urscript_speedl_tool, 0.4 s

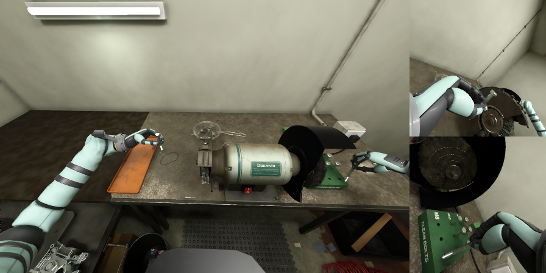R 547 416 284, 1 95 32, -49 -27 83, 0, tips 12 35 103, 17 41 104, 3 50 107. L -159 332 332, 90 1 -44, -44 -1 -90, 3, tips 14 -31 104, 19 -47 105, 4 -47 105. Base. Head 2 40. Camera 551, 0 68 73, 100 0 0

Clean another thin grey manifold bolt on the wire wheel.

speedl(in_tool([0.004, -0.009, 0.005, -0.39, -0.22, 0.00]), a=5) # right
rq_move(255) # right
set_thumb([0.000, 0.000, 0.000]) # right
set_index([0.000, 0.000, 0.000]) # right
set_middle([0.000, 0.000, 0.000]) # right
speedl(in_tool([0.000, 0.000, 0.000, 0.00, 0.00, 0.00]), a=5) # left
rq_move(255) # left
set_thumb([0.000, 0.000, 0.000]) # left
set_index([0.000, 0.000, 0.000]) # left
set_middle([0.000, 0.000, 0.000]) # left
set_base([0.000, 0.000, 0.000])
set_head([0.00, 0.00])
